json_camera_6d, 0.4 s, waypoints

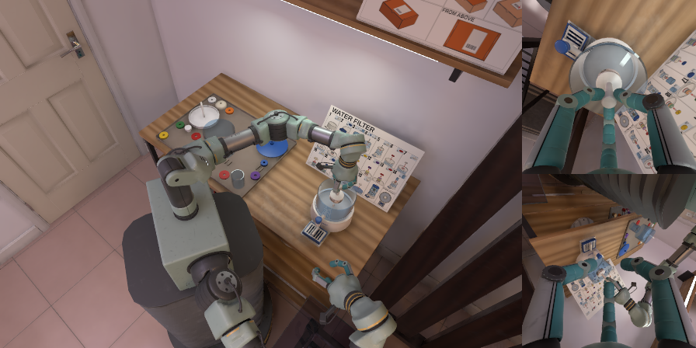R 192 288 985, -27 -20 94, -24 -93 -26, 40, tips 0 -28 147, 24 14 147, -24 14 147. L 296 47 1272, 1 59 81, -42 -73 54, 16, tips 0 16 146, 14 -8 146, -14 -8 146. Base. Camera 1268, -2 -59 -81
{"right": {"position": [0.192, 0.288, 0.985], "rotation": [-0.933, 0.299, -0.202, -0.242, -0.934, -0.263], "gripper": 0.040, "thumb": [0.000, -0.028, 0.147], "index": [0.024, 0.014, 0.147], "middle": [-0.024, 0.014, 0.147]}, "left": {"position": [0.296, 0.047, 1.272], "rotation": [-0.907, 0.347, -0.238, -0.420, -0.733, 0.535], "gripper": 0.016, "thumb": [0.000, 0.016, 0.146], "index": [0.014, -0.008, 0.146], "middle": [-0.014, -0.008, 0.146]}, "base": [0.000, 0.000, 0.000]}

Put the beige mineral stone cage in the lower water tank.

{"right": {"position": [0.192, 0.288, 0.985], "rotation": [-0.934, 0.297, -0.199, -0.242, -0.935, -0.260], "gripper": 0.040, "thumb": [0.000, -0.029, 0.147], "index": [0.024, 0.014, 0.147], "middle": [-0.025, 0.014, 0.147]}, "left": {"position": [0.296, 0.066, 1.298], "rotation": [-0.907, 0.349, -0.234, -0.420, -0.734, 0.534], "gripper": 0.002, "thumb": [0.000, 0.002, 0.139], "index": [-0.005, 0.004, 0.133], "middle": [0.004, 0.002, 0.135]}, "base": [0.000, 0.000, 0.001]}
